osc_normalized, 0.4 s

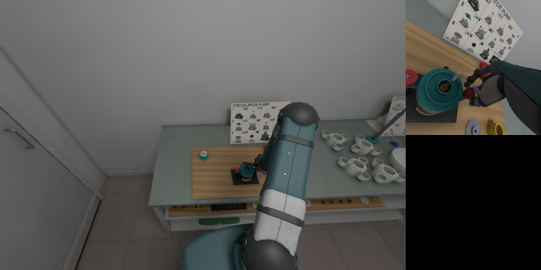R 499 -258 872, -1 0 -100, 85 -53 -1, 4, tips -1 33 124, 31 60 125, 5 45 77. Camera 19 158 1739, 67 -12 -73, -18 -98 0

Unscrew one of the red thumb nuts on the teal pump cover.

[0.001, 0.001, 0.000, 0.000, 0.000, 0.000, 0.64, 0.104, -0.053, 0.001, -0.100, 0.043, 0.000, 0.000, 0.000, 0.000]
